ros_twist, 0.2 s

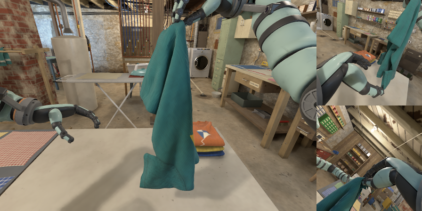R 567 -64 513, -16 69 -71, -16 69 71, 0, tips 14 36 105, 18 48 105, 5 44 107. L 546 159 277, -45 -75 -49, -85 53 -2, 60, tips 13 -3 104, 18 -75 106, 3 -76 105. Base. Head -3 9. Camera 236 -4 481, 91 -5 -41, -5 -100 1

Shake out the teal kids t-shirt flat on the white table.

right_twist: {linear: {x: -0.058, y: -0.004, z: -0.007}, angular: {x: -0.01, y: 0.00, z: 0.12}}
right_gripper: {position: 0.000}
right_thumb: {thumb_x: 0.000, thumb_y: 0.000, thumb_z: 0.000}
right_index: {index_x: 0.000, index_y: 0.000, index_z: 0.000}
right_middle: {middle_x: 0.000, middle_y: 0.000, middle_z: 0.000}
left_twist: {linear: {x: 0.044, y: -0.021, z: 0.041}, angular: {x: -0.16, y: 0.16, z: -0.27}}
left_gripper: {position: 0.050}
left_thumb: {thumb_x: 0.000, thumb_y: -0.013, thumb_z: 0.000}
left_index: {index_x: 0.000, index_y: 0.010, index_z: 0.000}
left_middle: {middle_x: 0.000, middle_y: 0.013, middle_z: 0.000}
cmd_vel: {linear: {x: 0.000, y: 0.000}, angular: {z: 0.00}}
head: {pan: 0.00, tilt: 0.00}
